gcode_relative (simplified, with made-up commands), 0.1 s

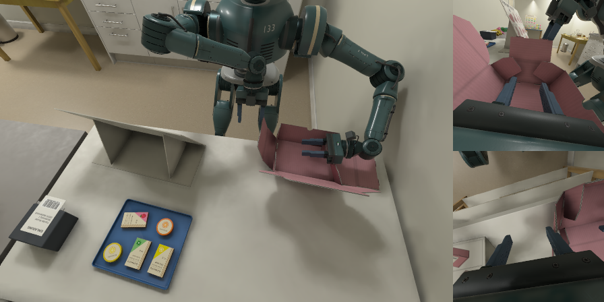R 335 37 117, 35 4 -94, 3 100 5, 70. L 400 252 74, -3 -98 -20, -99 6 -14, 48. Base. Camera 891 44 738, -54 -10 -83, -16 99 -1

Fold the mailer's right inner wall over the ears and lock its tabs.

T1 G91 G1 X0.3 Y5.6 Z-9.9 A-1.1 B-1.3 C0.0 S72.8
